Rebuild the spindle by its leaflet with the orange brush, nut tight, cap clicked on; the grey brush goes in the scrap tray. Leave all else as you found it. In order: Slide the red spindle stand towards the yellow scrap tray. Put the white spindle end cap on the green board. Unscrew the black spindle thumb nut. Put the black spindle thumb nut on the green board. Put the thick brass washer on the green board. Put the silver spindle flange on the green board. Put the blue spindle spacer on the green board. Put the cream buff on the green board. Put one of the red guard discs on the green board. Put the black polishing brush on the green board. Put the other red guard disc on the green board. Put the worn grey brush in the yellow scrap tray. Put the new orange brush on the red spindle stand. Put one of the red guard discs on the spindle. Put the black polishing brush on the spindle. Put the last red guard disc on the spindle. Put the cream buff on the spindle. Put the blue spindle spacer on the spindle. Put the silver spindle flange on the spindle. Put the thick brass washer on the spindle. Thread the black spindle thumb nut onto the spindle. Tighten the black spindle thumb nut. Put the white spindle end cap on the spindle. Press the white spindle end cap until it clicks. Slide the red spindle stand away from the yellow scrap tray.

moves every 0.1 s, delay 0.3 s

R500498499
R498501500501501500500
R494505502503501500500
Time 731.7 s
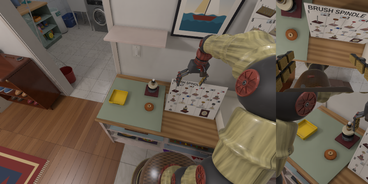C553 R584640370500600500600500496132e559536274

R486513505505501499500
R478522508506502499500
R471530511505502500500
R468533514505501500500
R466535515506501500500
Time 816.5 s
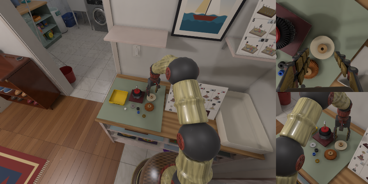C553 R533702405500600501593500537067e542570320

R459465504
R452478505
R450492505
R458500503
R471501501
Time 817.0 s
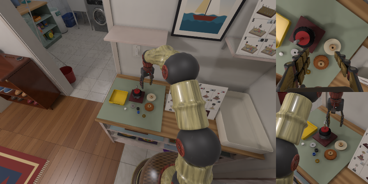C553 R514681407500600500593500536067e534564316

R485499500
R496498499
hold
hold
hold
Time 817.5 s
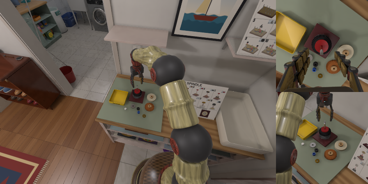C553 R500682408500600500593500537067e528567317

R500504499
R501511499
R501524499
R502533499
R501538498
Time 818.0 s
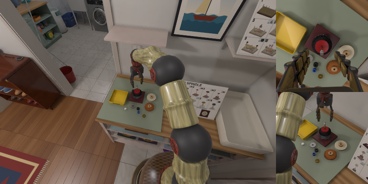C553 R500684409500600500593500537067e528568318

R501536499
R501527498
R502515499
R502505498
R501500498
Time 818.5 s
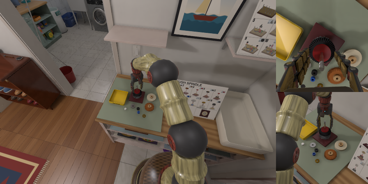C553 R500703408500600500593500536067e526577323

hold
hold
R501498499500500500476
hold
hold
hold
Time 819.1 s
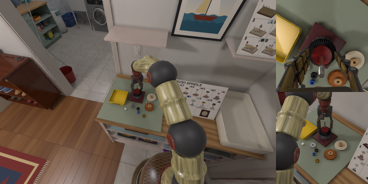C553 R500705408500600500593500536067e526577324

hold
hold
hold
hold
hold
hold
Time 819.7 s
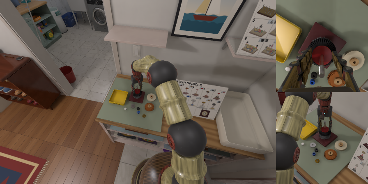C553 R500705408500600500593500536052e526577324

R501497499
R501492499
R501483499
R501471499
R501461499
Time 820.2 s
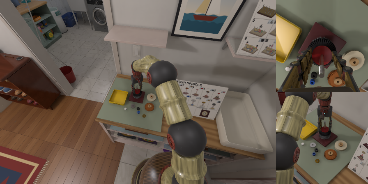C553 R500704408500600500593500536052e526577324

R502456500
R501456498
R498465492
R494476482
R488488467
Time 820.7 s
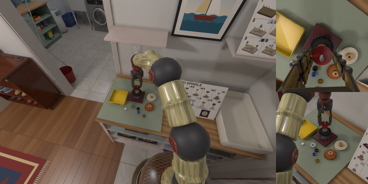C553 R500687408500600500593500536052e528568318

R483496455
R482506450
R483514451
R485526457
R487535463
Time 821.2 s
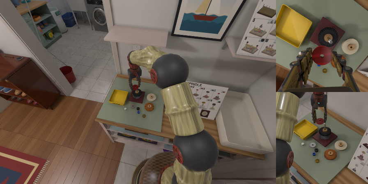C553 R494680393500600501593500536052e526558305

R489541467
R490543471
R493546476
R495549482
R498549489
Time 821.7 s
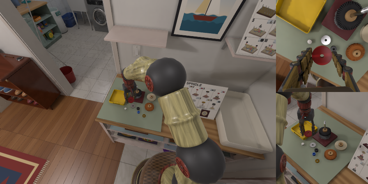C553 R486698373500600500593500536052e520560302

R500545495
R501532498
R501519498
R501506499
hold
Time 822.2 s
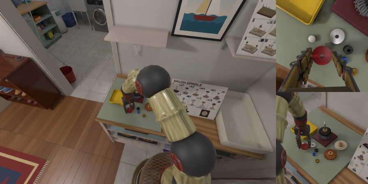C553 R484724367500600499593500536052e514573310

hold
R501499499500500500511
hold
hold
hold
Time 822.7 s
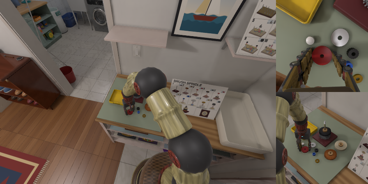C553 R484727367500600500593500536052e514574311

hold
hold
hold
hold
R501495499
R501488499
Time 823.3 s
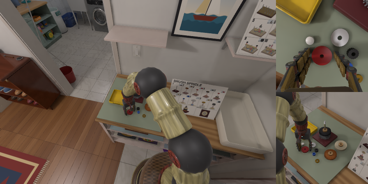C553 R484727367500600500593500536063e514574311

R501475500
R501460501
R503451504
R505447510
R508448518
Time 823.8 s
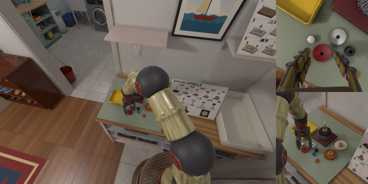C553 R484718367500600500593500536063e516568307

R510451526
R513456531
R514459535
R516465538
R518474543
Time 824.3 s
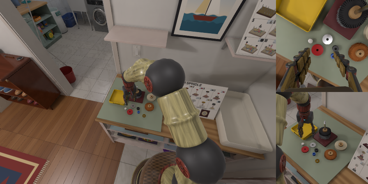C553 R488692378500600500593500537063e523558303

R519485545
R519495545
R516501538
R511501525
R507499512
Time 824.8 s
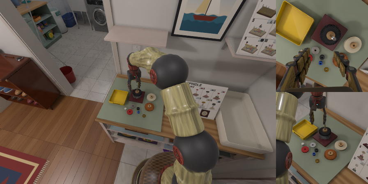C553 R497681401500600499593501537063e527563313

hold
hold
hold
hold
R501506500500500500484
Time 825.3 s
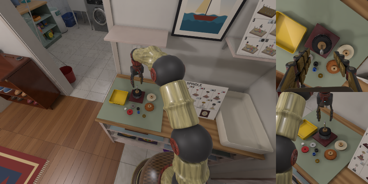C553 R500681408500600500593500537063e528567317

R501514499
R501526499
R501536498
R501542498
R501540499
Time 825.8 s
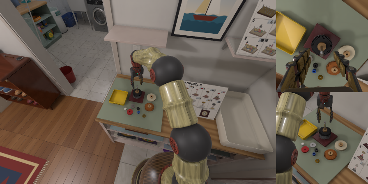C553 R500688409500600500593500536058e527570319

R501529499
R501518498
R501506498
hold
hold
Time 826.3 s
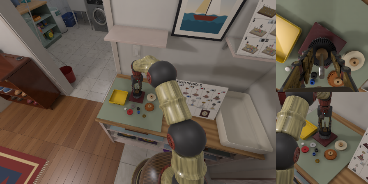C553 R500706408500600500593500536047e526579324

hold
R501499499500500500477
hold
R501498499
hold
hold
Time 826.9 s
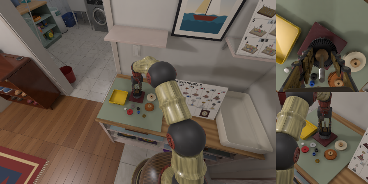C553 R500707408500600500593500536047e526579325

hold
hold
hold
hold
R500498499500500500490
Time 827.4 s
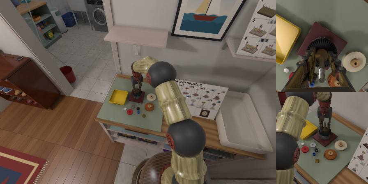C553 R500707408500600500593500536032e526579325

R501497499
R501492499
R501485499
R501474499
R501465499
R501459499
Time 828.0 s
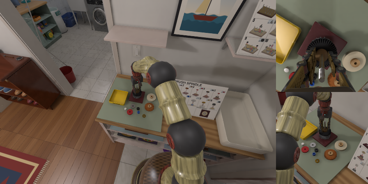C553 R500706408500600499593500536031e526578324

R501458500
R501458500
R500460499
R495467494
R487476488
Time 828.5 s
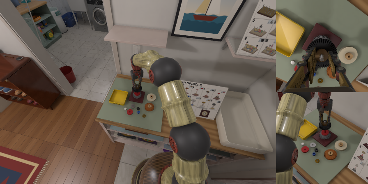C553 R500687408500600500593500537031e528568318

R476487478
R467495469500500500500
R463502465
R463507465
R466517467
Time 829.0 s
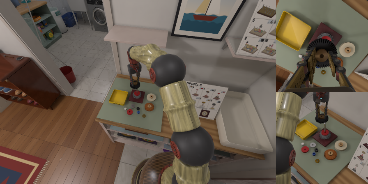C553 R492675402500600500593500536031e524562310

R468524469
R469528470
R469530471
R471533472
R475537474
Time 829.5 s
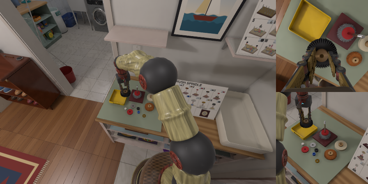C553 R473684385501600500593499536031e515562305

R480541480
R486545485
R493546491
R498542496
R500531498
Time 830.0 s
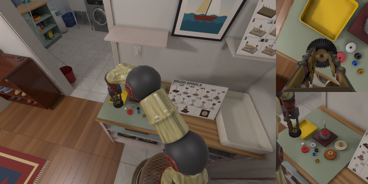C553 R459705373501600499593499536031e505571307

R501518498501500501500
R501506498
hold
R501499499
R501499500
